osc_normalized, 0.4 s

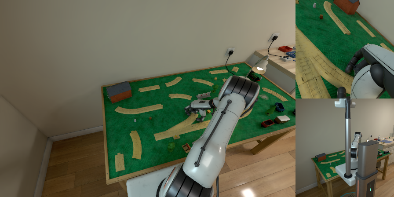R 517 -367 743, -8 11 -99, 83 56 0, 28, tips 24 32 155, 24 98 157, 9 64 89, -15 61 79, -31 60 72. Base. Head -16 47. Camera 18 133 1617, 66 -18 -73, -27 -96 0

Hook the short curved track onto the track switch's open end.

[0.001, -0.003, 0.001, 0.000, 0.000, 0.000, 0.49, -0.017, -0.094, 0.034, -0.016, 0.094, 0.026, 0.000, 0.000, 0.000, 0.000, 0.000, 0.000, 0.000, 0.000, 0.000, 0.000, 0.000, 0.000, 0.000, 0.000]
